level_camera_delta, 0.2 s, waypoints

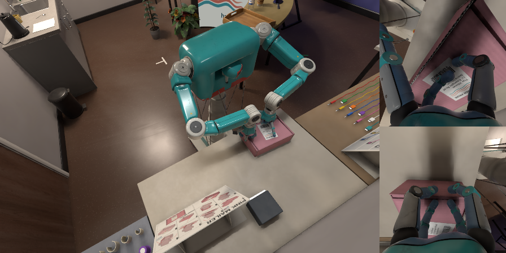R 228 946 556, 1 100 0, 33 0 94, 30, tips 0 -21 123, 22 0 123, 0 22 123, -22 0 123. L 358 955 637, 2 100 -3, 96 -1 27, 2, tips 0 31 114, 100 0 105, 0 15 95, -97 0 107. Base. Camera 1035, -9 82 56, 99 11 0

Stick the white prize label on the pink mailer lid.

R499508500500499501501t500500500i500500500m500500501r483500505 L497497498500500501498t500492497i500500500m500500500r499500499 B500500500
